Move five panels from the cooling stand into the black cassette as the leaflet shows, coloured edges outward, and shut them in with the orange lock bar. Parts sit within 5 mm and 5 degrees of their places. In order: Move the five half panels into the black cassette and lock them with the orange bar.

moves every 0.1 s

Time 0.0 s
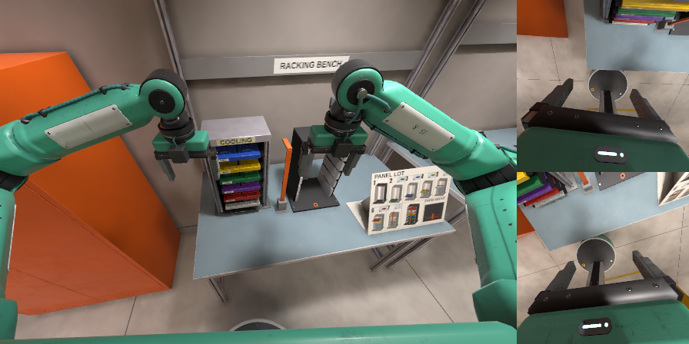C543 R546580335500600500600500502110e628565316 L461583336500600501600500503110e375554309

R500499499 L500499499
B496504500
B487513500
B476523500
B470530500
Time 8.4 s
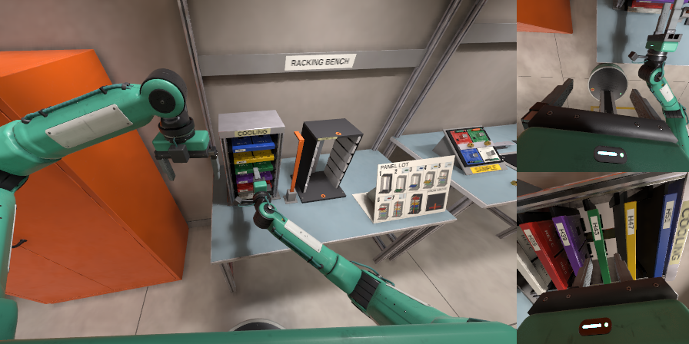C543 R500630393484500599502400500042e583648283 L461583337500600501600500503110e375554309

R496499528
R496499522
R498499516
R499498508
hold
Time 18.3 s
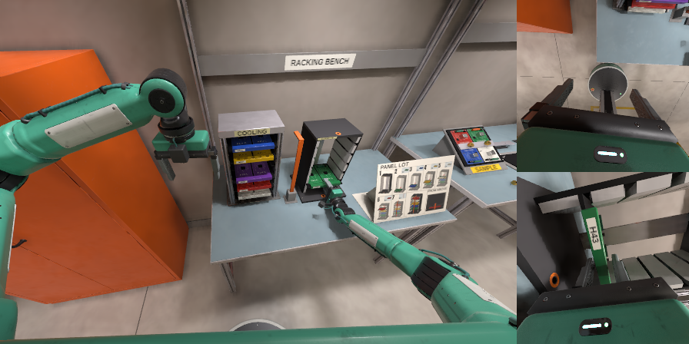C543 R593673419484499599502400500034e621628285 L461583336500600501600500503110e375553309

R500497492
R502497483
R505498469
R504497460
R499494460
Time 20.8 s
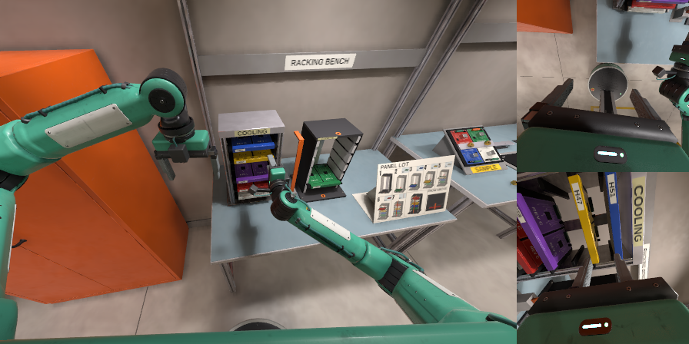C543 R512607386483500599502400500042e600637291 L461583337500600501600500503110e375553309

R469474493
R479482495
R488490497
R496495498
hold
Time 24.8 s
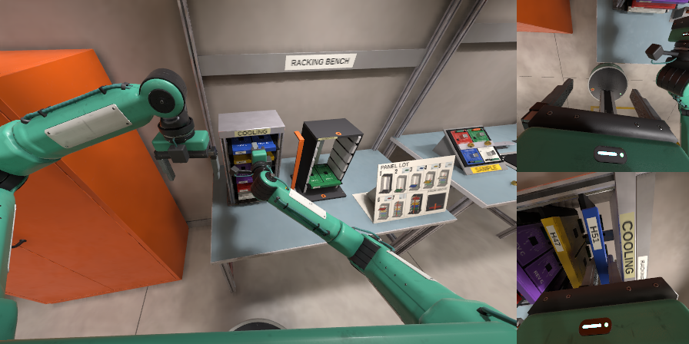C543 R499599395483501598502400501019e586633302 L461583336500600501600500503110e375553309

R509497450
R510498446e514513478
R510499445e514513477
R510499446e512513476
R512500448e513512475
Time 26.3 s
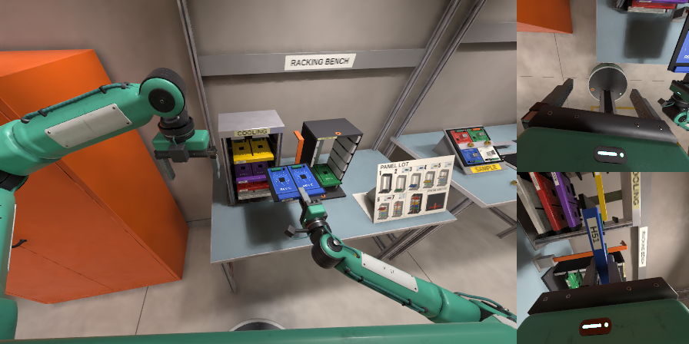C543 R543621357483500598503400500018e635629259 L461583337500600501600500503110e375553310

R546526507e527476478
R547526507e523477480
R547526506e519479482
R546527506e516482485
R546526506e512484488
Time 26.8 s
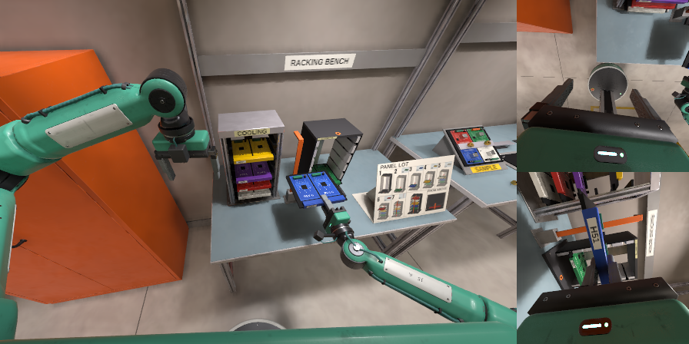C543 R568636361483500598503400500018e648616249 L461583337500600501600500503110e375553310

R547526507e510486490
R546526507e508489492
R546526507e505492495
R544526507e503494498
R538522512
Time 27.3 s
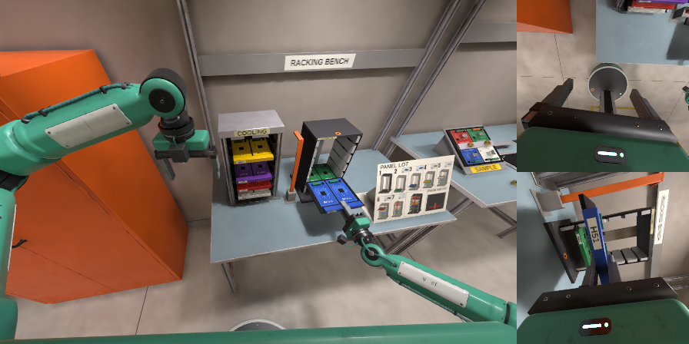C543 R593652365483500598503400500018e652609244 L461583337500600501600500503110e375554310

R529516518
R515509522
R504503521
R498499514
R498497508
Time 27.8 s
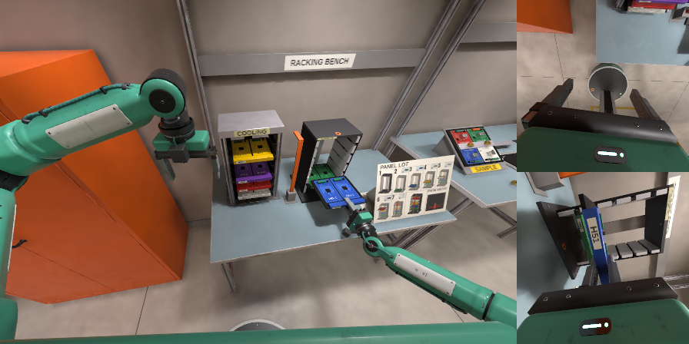C543 R601658376483500599503400500018e649613249 L461583337500600501600500503110e375554309

R498497503
R498497502
hold
R499497500
hold
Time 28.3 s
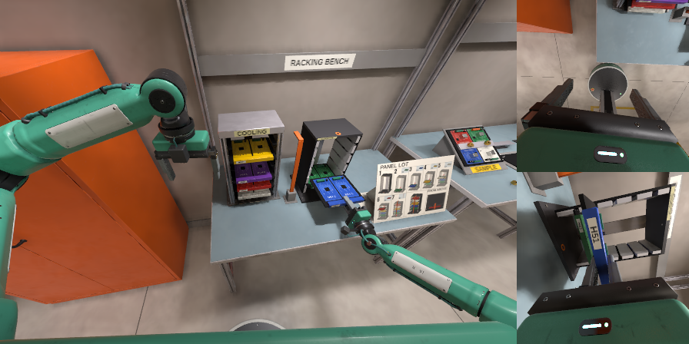C543 R601658377483500599503400500018e649614250 L461583337500600501600500503110e375554309

hold
hold
hold
R498497499
R497497499
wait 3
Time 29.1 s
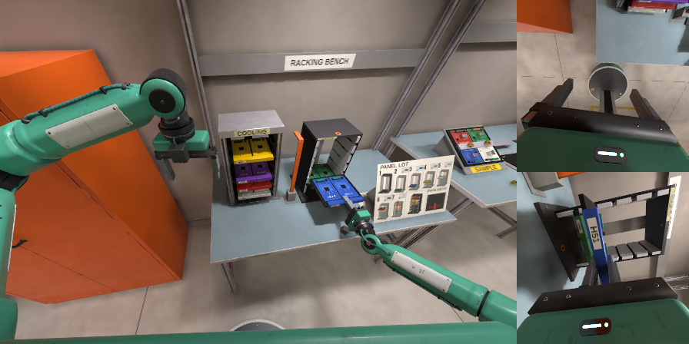C543 R600657377483500599503400500018e649614250 L461583337500600501600500503110e375554310

R499498504501501500500
R498498510501502500500
R496497516
R495497521
R495497529
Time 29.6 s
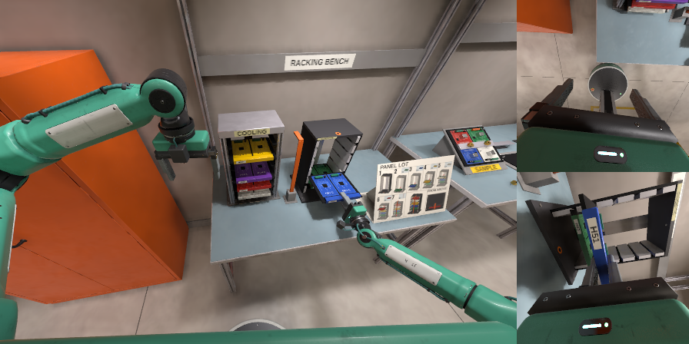C543 R599657384485500599503400500018e645618254 L461583337500600501600500503110e375554310

R493498535
R492498540
R492497543
R492497543
R492497541501501500500
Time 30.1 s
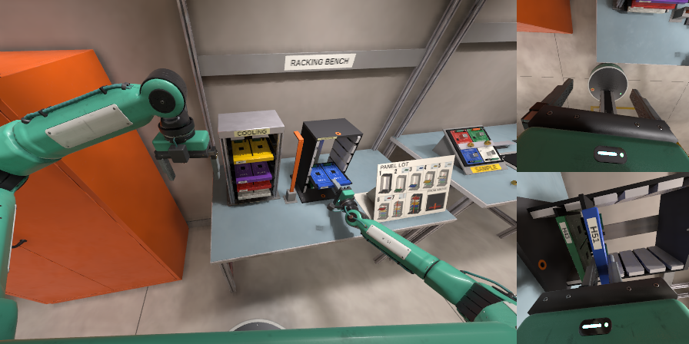C543 R596658407485500599503400500018e634625269 L461583337500600501600500503110e375553309

R494497533
R495497524
R497497515
R497497509
R498497504
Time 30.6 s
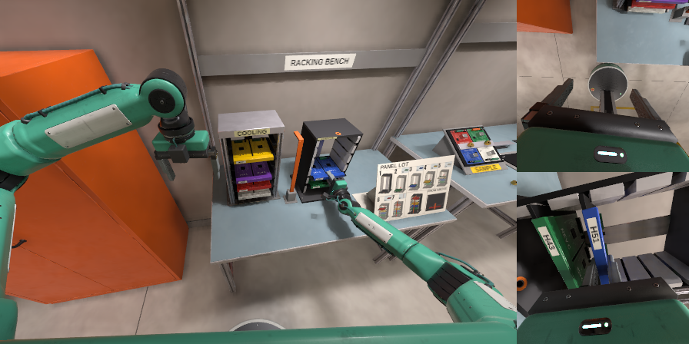C543 R594658419485500599502400501017e628626280 L461583336500600501600500503110e375553309

R498497503501500500500
hold
hold
R499499500500500500500
hold
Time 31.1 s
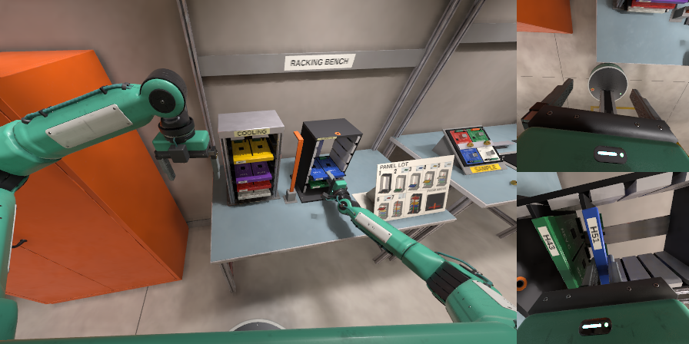C543 R594658419485500599502400501018e627626280 L461583337500600501600500503110e375554310

hold
hold
R499498499
hold
hold
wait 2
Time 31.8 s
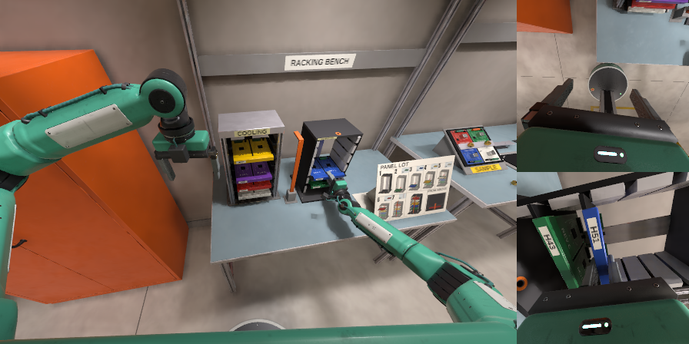C543 R594658419485500599502400501018e628626280 L461583337500600501600500503110e375554309

hold
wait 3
R500498499500500500516
hold
hold
R499499498
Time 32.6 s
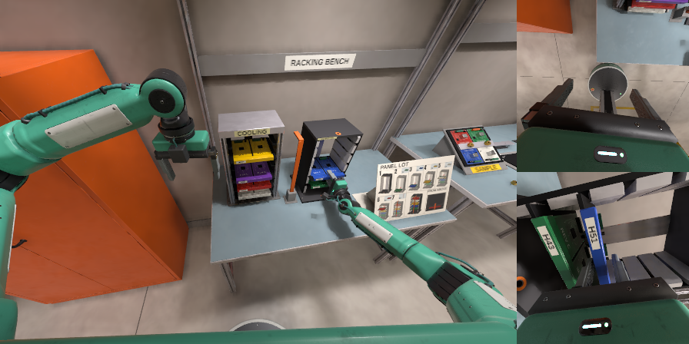C543 R594658419485500599502400501034e628626280 L461583336500600501600500503110e375553309

R499499496500500500508
R499498493501500500500
R501497484
R504498469
R503497461
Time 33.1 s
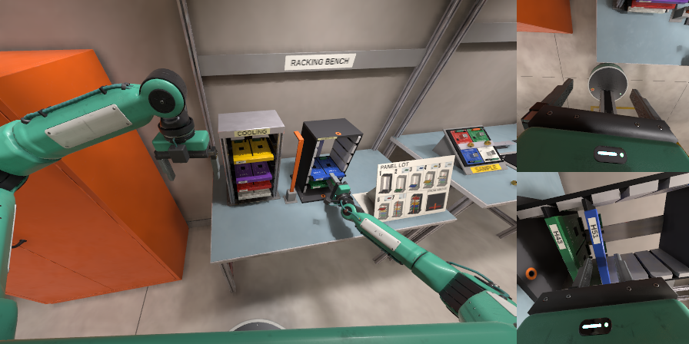C543 R595657409486500599502400500042e631626273 L461583336500600501600500503110e375553309

R497495461
R487490470
R473486480
R460482488e495506499
R454479491e493504507
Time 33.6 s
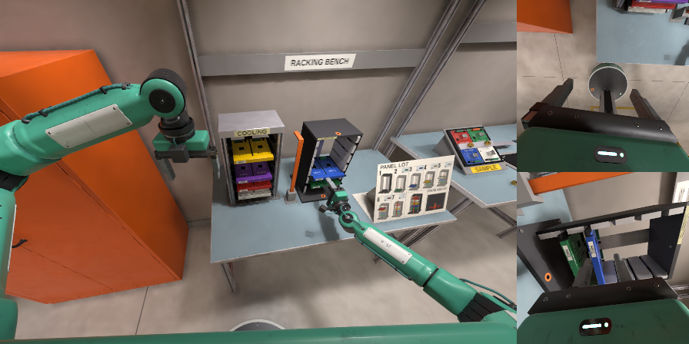C543 R582651398486500599502400500042e635627264 L461583337500600501600500503110e375554310

R451478492500499500500e492504511
R451477492e490505513
R451477491e488505515
R451477491e485506517
R451478491e482507518
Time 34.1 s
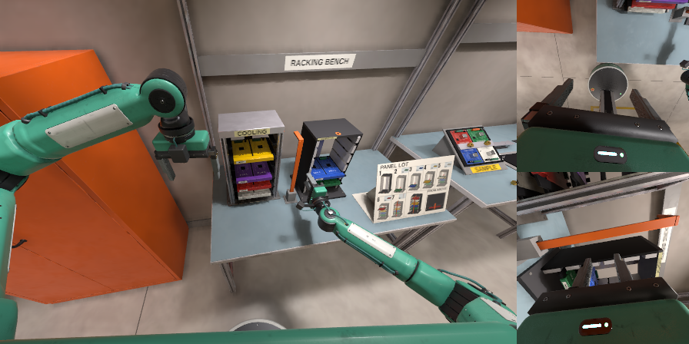C543 R556639393485500599502400500042e629630270 L461583337500600501600500503110e375553310

R451478492e479508519
R451477492e477509520
R451477491500499500500e474510520
R452478492e472509520
R451478492e469509521
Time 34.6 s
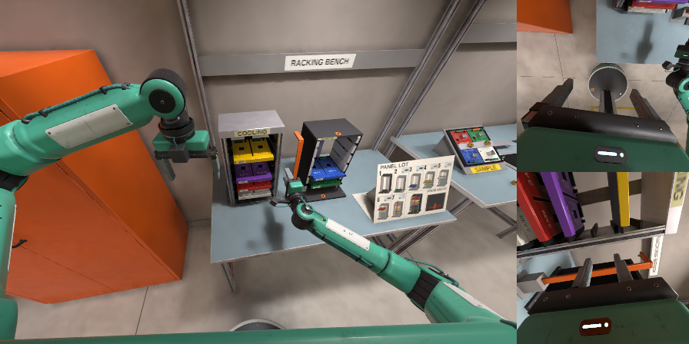C543 R530628389484500599502400500042e617635280 L461583337500600501600500503110e375554310

R451478491e466509521
R451477491e464508521
R454478492
R457479493501499500500
R464484493
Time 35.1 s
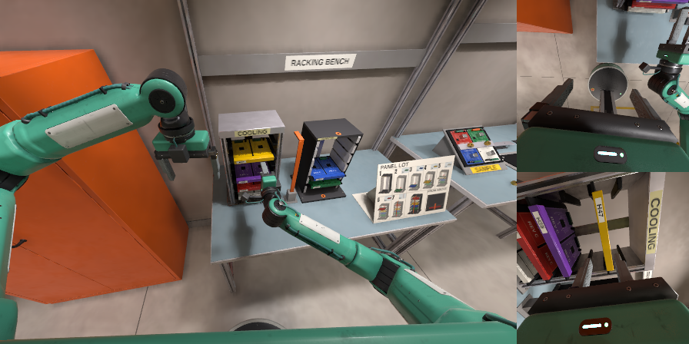C543 R505617385483500599502400500042e598638291 L461583337500600501600500503110e375553309

R476488495
R487493497
R496497498
hold
hold
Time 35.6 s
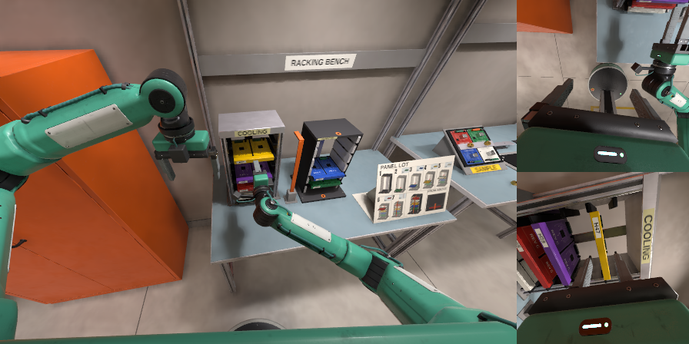C543 R500615385483500599502400500042e592639293 L461583337500600501600500503110e375553309

hold
hold
hold
R502500499
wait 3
R500499504
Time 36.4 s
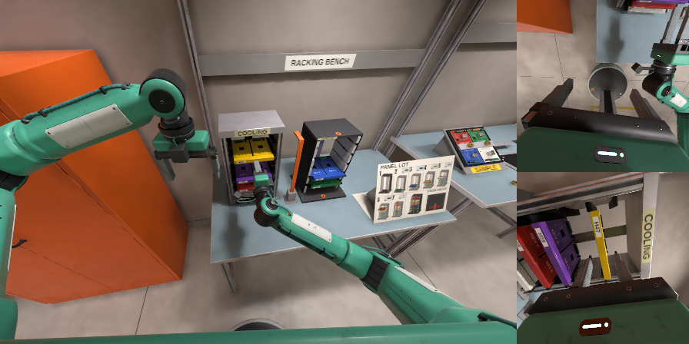C543 R501615385483500599502400500042e592639293 L461583337500600501600500503110e375554309

R500499511
R498499519500500501500
R497500525e492491515
R497500527
R498499525
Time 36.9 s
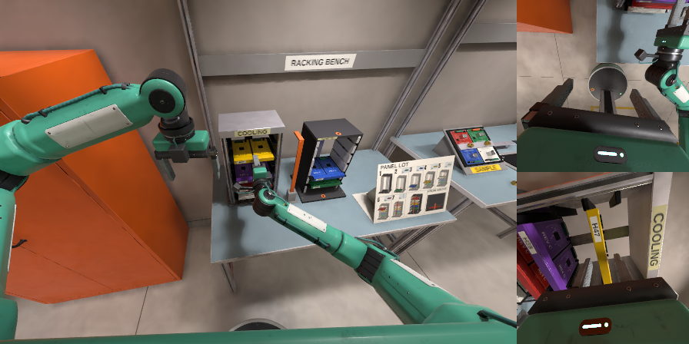C543 R499615396483499599503400500042e589636298 L461583337500600501600500503110e375553309

R498499519
R498498513
R499499506
hold
hold
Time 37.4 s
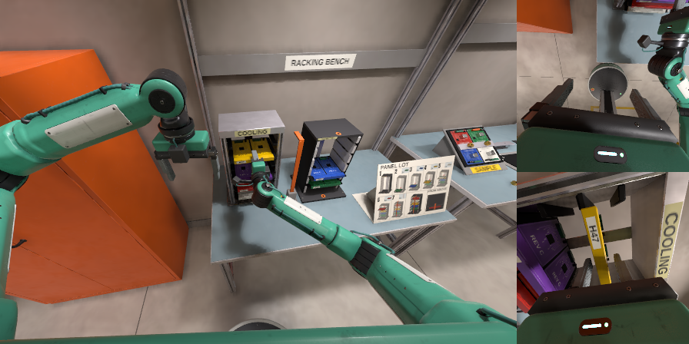C543 R498615402483500599503400500042e586634301 L461583336500600501600500503110e375553309

R501499499500500500460
R501499499500500500460
R501499499500500500468
hold
hold
hold
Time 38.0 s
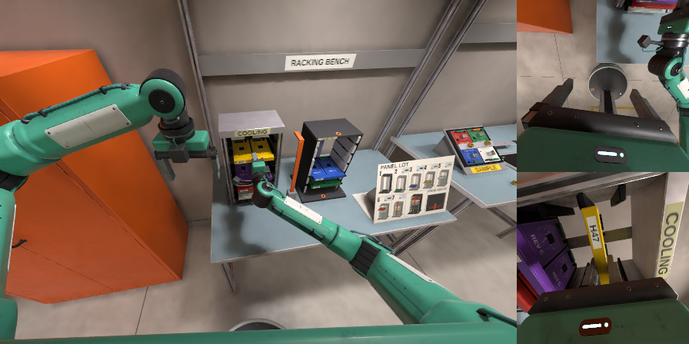C543 R498615402483500599503400500018e586634301 L461583336500600501600500503110e375553309

R502498493
R503497484501500500500
R505496470
R507496458
R509496449e517511478
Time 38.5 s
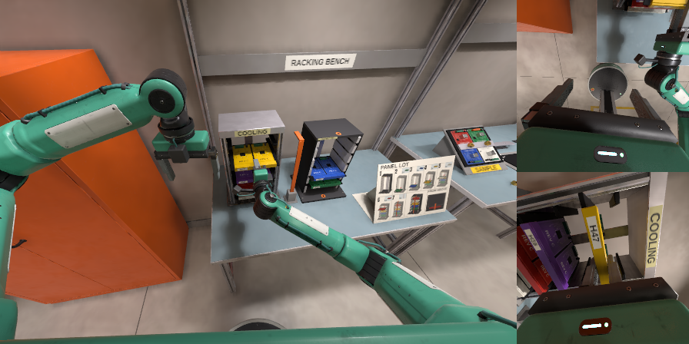C543 R501615388483500599502400501018e590638295 L461583336500600501600500503110e375553309

R510497446e518511476
R509498446e516511474
R509498446e515511473
R512498447e516510472
R516500451e519507472
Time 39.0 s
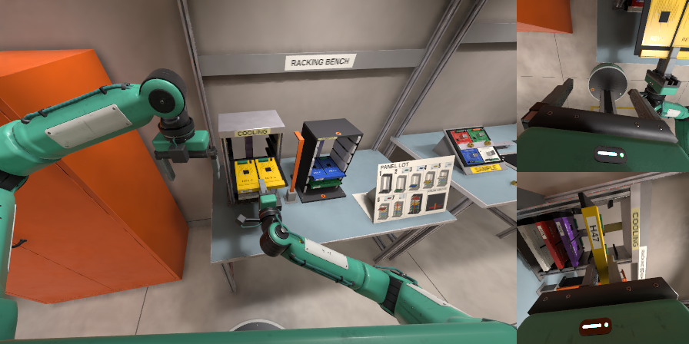C543 R506615360483500599502400500018e599643281 L461583337500600501600500503110e375553309

R525503465e528500474
R535506480e537492476
R544510494e546484478
R551513504e550477480
R554513508e549473480
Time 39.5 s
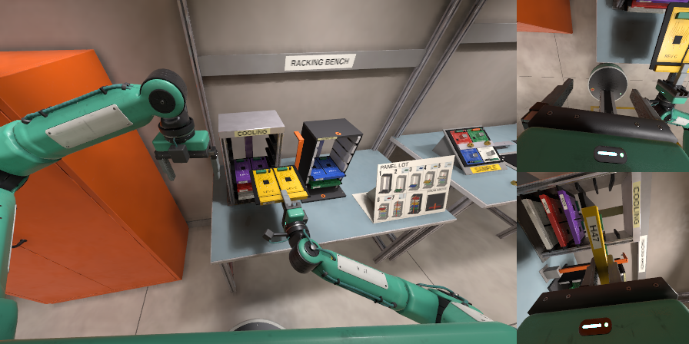C543 R528621354483500598502400500018e620638268 L461583337500600501600500503110e375554309

R553513508501501501500e545471480
R552513507
R551513507
R552513507
R552513508
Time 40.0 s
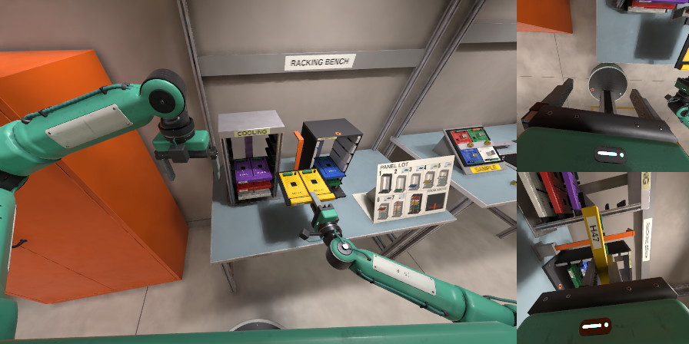C543 R556629359483499599503400500018e642621257 L461583337500600501600500503110e375554310

R552513508e527467486
R552513507
R552513507
R552513508
R551512508
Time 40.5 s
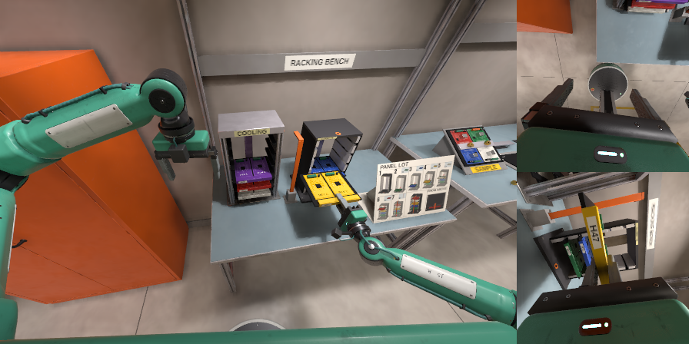C543 R584637364483499599503400500018e654604249 L461583337500600501600500503110e375554310

R550512508
R542511513
R531508519
R516503522501501500500
R505500521
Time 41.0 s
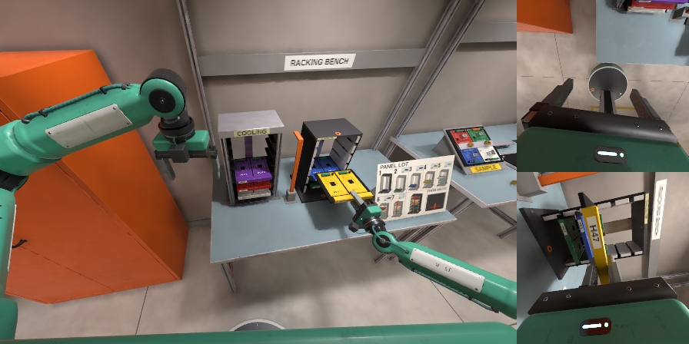C543 R601642373484499599503400500018e656600248 L461583337500600501600500503110e374554310

R499498515e495509510
R498497508
R498497503
R498497502
hold
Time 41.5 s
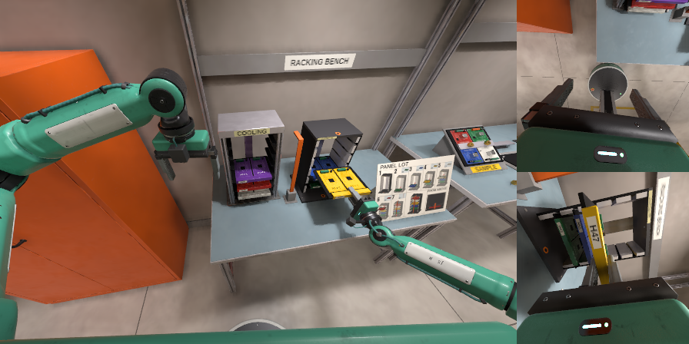C543 R601642377484499599503400500018e655602251 L461582337500600501600500503110e375553310

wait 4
R498497498
hold
R498497499
hold
hold
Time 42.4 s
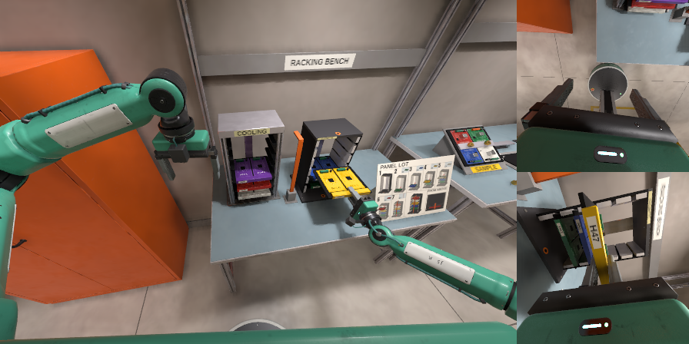C543 R600642377484499599503400500018e655602251 L461583337500600501600500503110e375553310

R498498504
R497498510501499499500
R497498516
R496498521
R494498527
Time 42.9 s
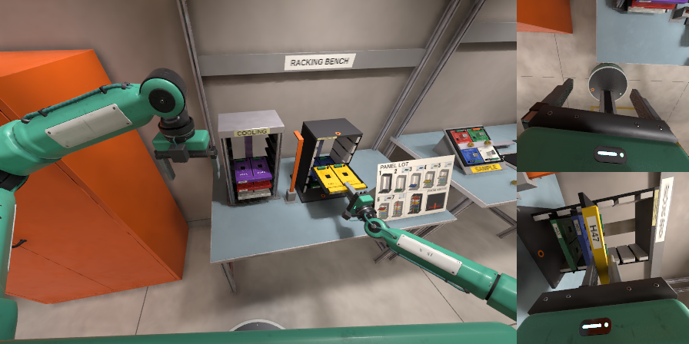C543 R599642386483500599502400500018e652607255 L461583337500600501600500503110e375553310

R494497533
R493497539
R492497544
R491497545e475516535
R491497543
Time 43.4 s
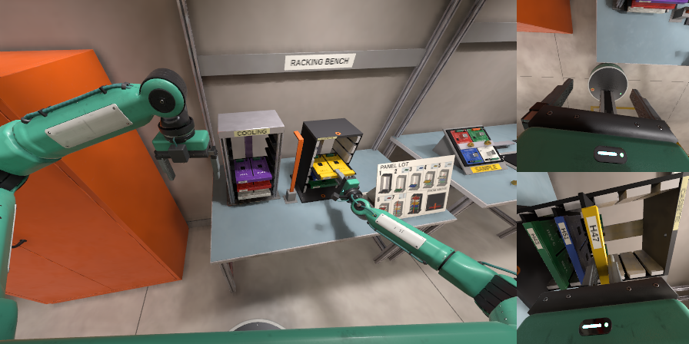C543 R595642409483499599502400500018e641616270 L461583337500600501600500503110e375554309

R493497535
R494497525
R496497516
R498497509
R498498504
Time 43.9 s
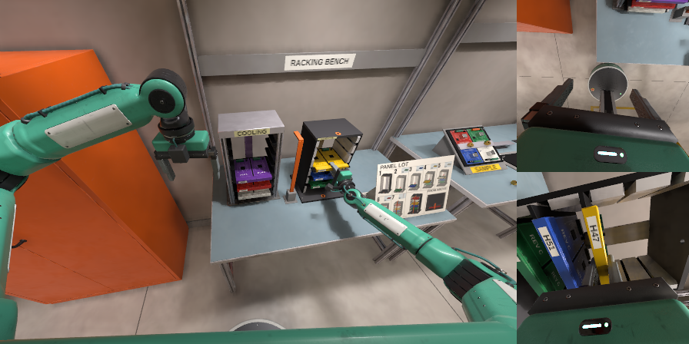C543 R594643420483499598502400500018e634620280 L461583336500600501600500503110e375553310

R499497503
hold
hold
R499499500
hold
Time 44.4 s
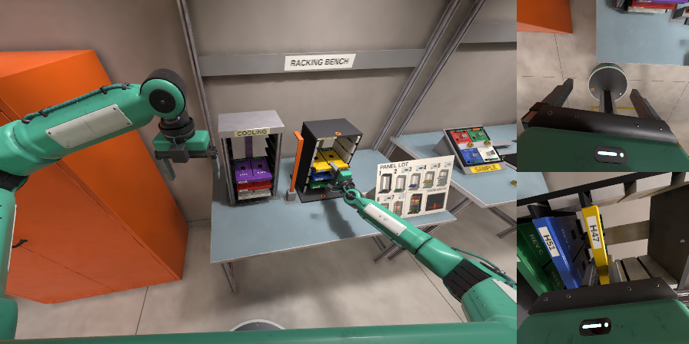C543 R594643420483499599502400499018e634620280 L461583337500600501600500503110e375554310

R499498500
hold
R499498499501500500500
hold
hold
